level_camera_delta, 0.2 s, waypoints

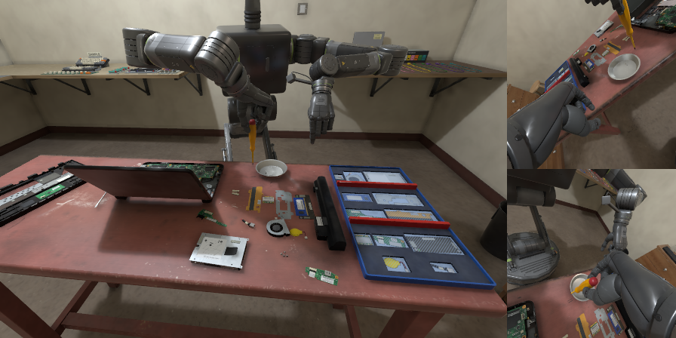R -8 241 595, -3 99 11, 77 -5 63, 8, tips 15 30 125, 15 61 126, 7 45 63, -10 43 56, -22 41 51. L 189 321 688, 0 100 0, 19 0 98, 9, tips 15 -30 125, 15 -64 126, 6 -43 75, -10 -40 66, -21 -39 60. Base. Camera 399, -1 54 84, 100 2 0

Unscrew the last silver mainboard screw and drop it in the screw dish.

R497493502500510500492t501510498i502490497m500500500r500499501l500500500 L500500500500500500501t500500500i500500500m500500500r500501499l500500499 B500500500
